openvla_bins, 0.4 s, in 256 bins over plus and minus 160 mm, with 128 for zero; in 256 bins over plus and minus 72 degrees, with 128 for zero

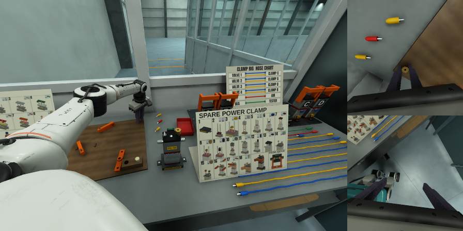R 363 241 31, 0 81 59, 81 35 -48, 128. L -229 31 829, -18 73 66, -53 50 -69, 23. Base. Head 36 36. Camera 541, 0 -81 -59

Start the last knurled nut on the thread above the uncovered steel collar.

128 128 128 128 128 128 255 137 116 101 128 117 119 1 128 128 128 128 128
